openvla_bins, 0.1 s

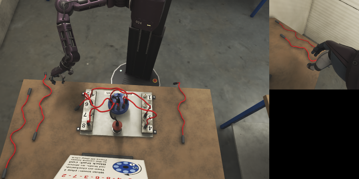R -450 -43 1190, -11 70 71, -99 2 -17, 34, tips 13 16 105, 20 63 106, 5 62 106, -8 33 55, -18 33 50. Base. Camera 2069, 8 -44 -90

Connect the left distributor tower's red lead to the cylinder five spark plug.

130 133 128 131 119 118 106 128 128 128 128 128 128 128 128 128 128 128 128 128 128 128 128 128 128
